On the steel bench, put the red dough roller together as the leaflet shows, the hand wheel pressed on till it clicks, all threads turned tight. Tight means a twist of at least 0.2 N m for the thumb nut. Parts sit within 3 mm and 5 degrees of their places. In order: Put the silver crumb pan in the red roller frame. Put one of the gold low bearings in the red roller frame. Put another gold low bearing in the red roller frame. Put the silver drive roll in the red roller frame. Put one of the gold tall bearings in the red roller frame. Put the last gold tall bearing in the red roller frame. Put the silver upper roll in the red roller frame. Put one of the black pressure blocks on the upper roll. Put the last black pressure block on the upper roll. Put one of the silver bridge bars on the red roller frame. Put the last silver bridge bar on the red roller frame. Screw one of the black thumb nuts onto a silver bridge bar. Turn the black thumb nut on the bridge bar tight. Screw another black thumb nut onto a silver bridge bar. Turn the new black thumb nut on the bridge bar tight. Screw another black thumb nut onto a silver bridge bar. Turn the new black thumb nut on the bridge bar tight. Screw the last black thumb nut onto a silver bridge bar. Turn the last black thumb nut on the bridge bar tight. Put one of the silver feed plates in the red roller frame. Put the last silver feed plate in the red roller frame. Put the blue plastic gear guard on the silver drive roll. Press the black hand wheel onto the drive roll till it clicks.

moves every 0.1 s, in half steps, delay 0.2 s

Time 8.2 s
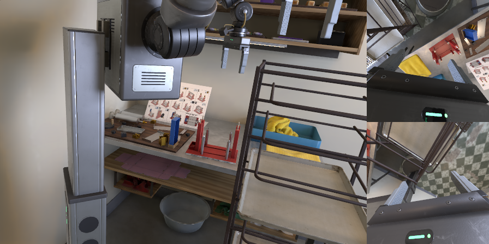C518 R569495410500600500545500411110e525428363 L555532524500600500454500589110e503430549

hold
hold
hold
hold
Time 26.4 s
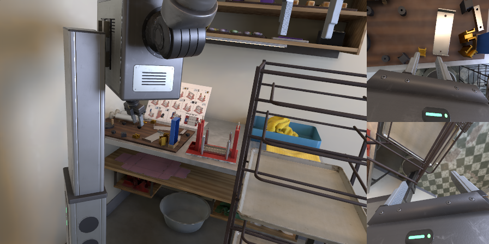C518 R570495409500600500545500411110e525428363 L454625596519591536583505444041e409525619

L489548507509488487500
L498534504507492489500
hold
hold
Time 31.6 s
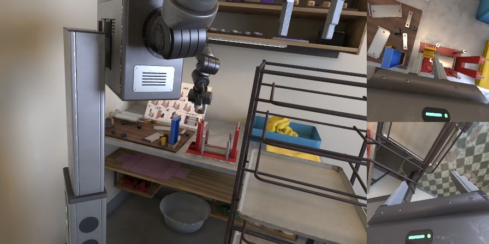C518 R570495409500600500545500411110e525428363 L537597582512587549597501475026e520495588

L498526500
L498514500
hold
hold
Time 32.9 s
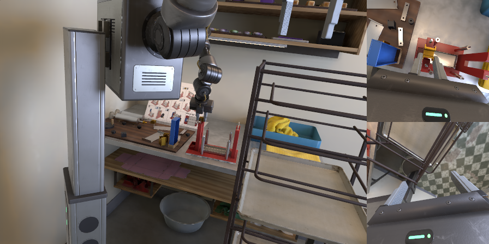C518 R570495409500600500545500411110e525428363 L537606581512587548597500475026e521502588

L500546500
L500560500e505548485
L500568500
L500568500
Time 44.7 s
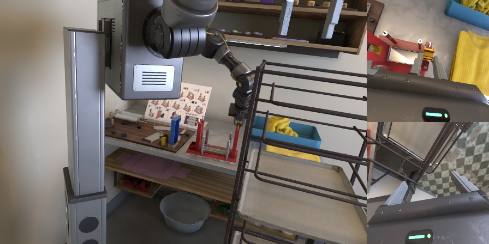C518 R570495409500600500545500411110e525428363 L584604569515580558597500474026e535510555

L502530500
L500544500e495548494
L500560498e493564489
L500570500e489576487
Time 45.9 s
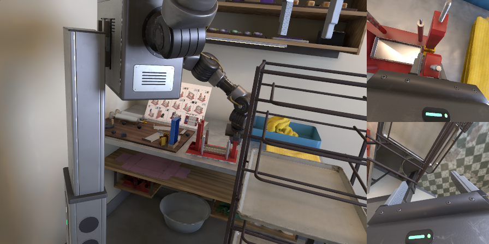C518 R570495409500600500545500411110e525428363 L584628569515580558597500475026e531534549

hold
L500500500500498500510
hold
hold
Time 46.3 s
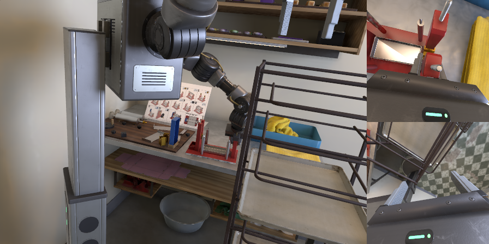C518 R570495409500600500545500411110e525428363 L584628569515580558597500474026e531534549

hold
L500488500
L500462500
L500432502
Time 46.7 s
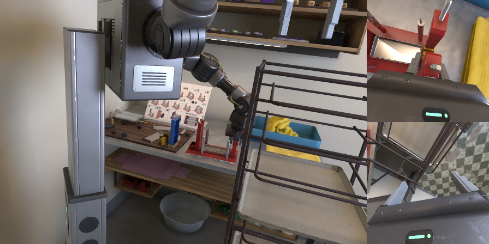C518 R570495409500600500545500411110e525428363 L584628569515580558597500475036e531534549

L500406502
L492394505498498496513
L481390510491490491500e501398568
L460404524487484487500e492386577
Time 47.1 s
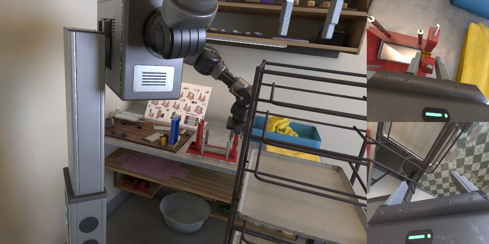C518 R570495409500600500545500411110e525428363 L583611569516580558597499475036e533521557

Re500500500 L434424541485480485500e477382589
L411450553483480486500e459396598
L399470560481478486500e446428608
L396488562481478486500e435458611
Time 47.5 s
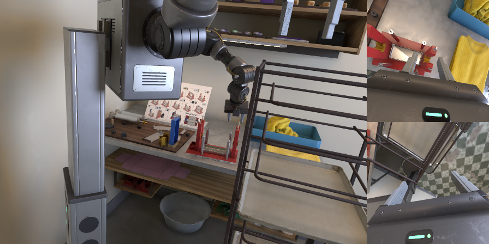C518 R570496409500600500545500411110e525428363 L575596574518583553598488485049e529500574

L396500562481478486500
L398506562481478486500
L399510558481478488500
L397514558481478488500
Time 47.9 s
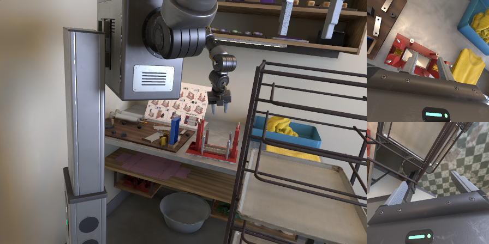C518 R570495409500600500545500411110e525428363 L555594586520587545597477501049e514494596

L397516558481480488500
L397520560481478488500e363526596
L401522558481478488500e346542589
L401524560481478490500e331546575
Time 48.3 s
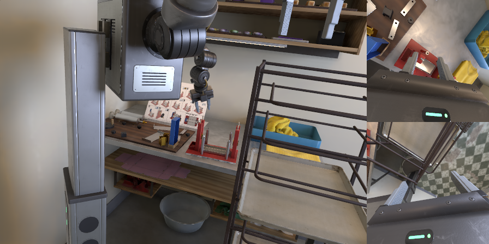C518 R570495409500600500545500411110e525428363 L532597599523591535593469521049e490497616

L401524560481478490500e327532557
L401526558481478490500
L401528556481478490500
L403528556481478492500
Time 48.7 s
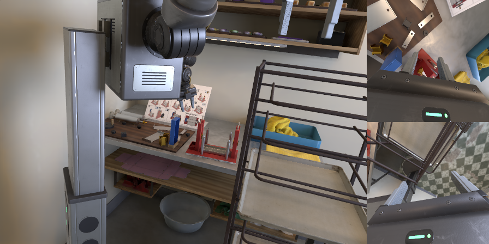C518 R570495410500600500545500411110e525428363 L512602611525593527585466539049e457504628

L403528558481478492500
L403528558481478492500
L403530558481478492500
L405530556481478492500
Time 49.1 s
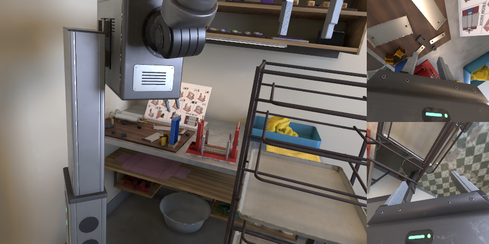C518 R570495409500600500545500411110e525428363 L493608622526595519576468556049e425507627

L403532556479478494500
L403532556479478494500
L403532558480478496500
L403532558480478496500
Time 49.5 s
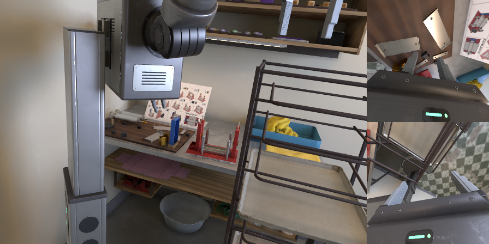C518 R570495409500600500545500411110e525428363 L476613631529595511567472569049e407507621

L403534558480476496500
L403534558480476498500
L403534558480476498500
L407532555480478498500
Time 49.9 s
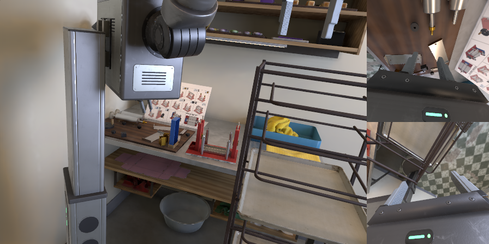C518 R570495409500600500545500411110e525428363 L454621644530595501552483584049e401506619

L409530553482480500500
L416526548482480500500
L430522541486484499500
L447516531490488501500e520528504
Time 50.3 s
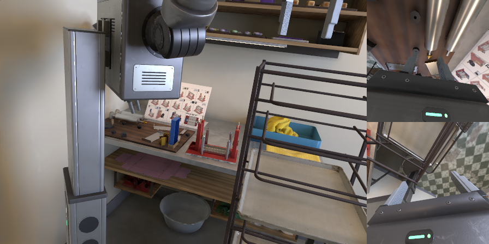C518 R570495409500600500545500411110e525428363 L436627655532594492539494592049e405509620

L464510522492492501500e512524501
L479504510496494500500
L492500505
hold
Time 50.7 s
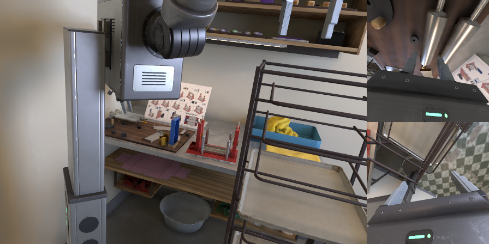C518 R570495410500600500545500411110e525428363 L428629659532594488533500594049e408514621

hold
hold
hold
L504518500
L506534497
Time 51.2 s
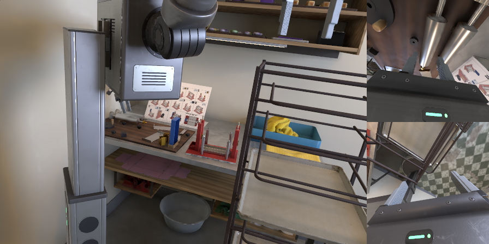C518 R570495409500600500545500411110e525428363 L428629660532594489533500595049e408514621

L506548497
L502550500
L502546500
L500534500
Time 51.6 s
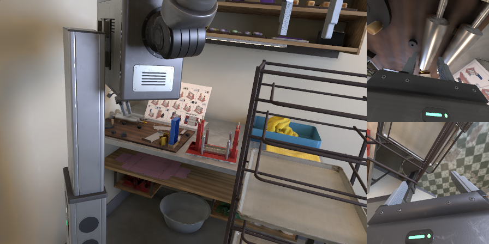C518 R570495409500600500545500411110e525428363 L428636659532594489533500595049e412521622

L500518498
L500506498
hold
L500498500500500500460
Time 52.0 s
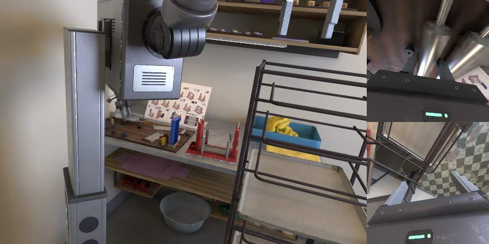C518 R570495409500600500545500411110e525428363 L428642659532594489533500595049e414527621

L500500500500500500460
L500500500500500500460
L500500500500500500460
L500500500500500500490
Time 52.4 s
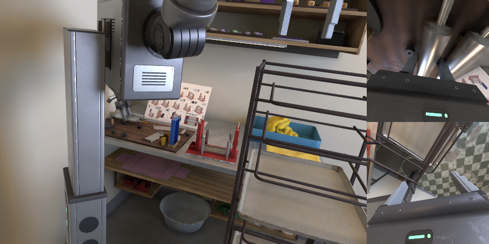C518 R570495409500600500545500411110e525428363 L428642659532594489533500595044e414527621

L500500500500500500490
L500500500500500500490
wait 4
L502474498
L510448495500498500500
L528420483
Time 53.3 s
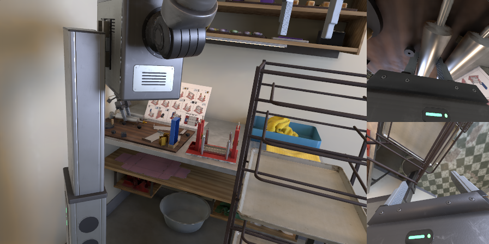C518 R570495410500600500545500411110e525428363 L429641659532594489533500595043e414525621

L553406465
L571406449
L583416444
L589428441498500498500
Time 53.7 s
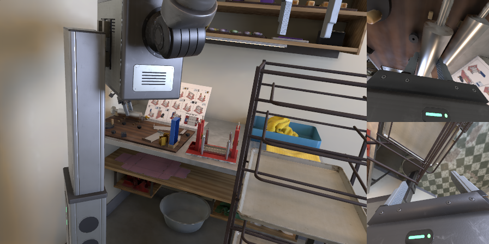C518 R570495410500600500545500411110e525428363 L437626654532594490531500595043e404509620

L593438443498498498500
L595444442
L597448440
L596450438500500500500
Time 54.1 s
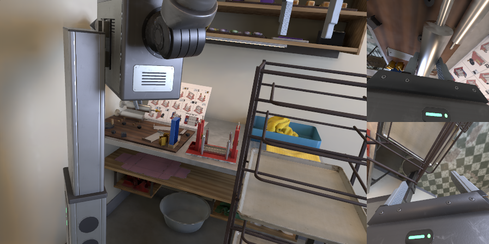C518 R570495410500600500545500411110e525428363 L453615644532594490530500595043e399504618

L598452436500498500500
L598454438
L598458438
L598462438500500498500
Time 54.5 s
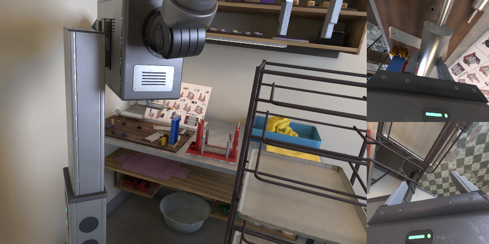C518 R570495410500600500545500411110e525428363 L472606632532594490529500596043e403505620

L598464436
L598466436
L600466434500498498500
L602468434
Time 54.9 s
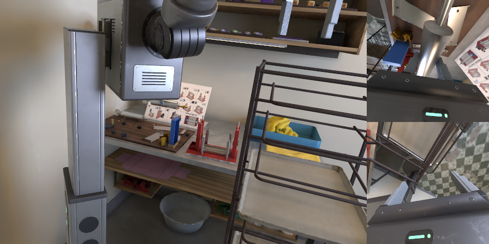C518 R570495410500600500545500411110e525428363 L494599619532594490529500596043e415507624

L600472436
L600474436e610508511
L600478436e613502507
L600480436500498500500
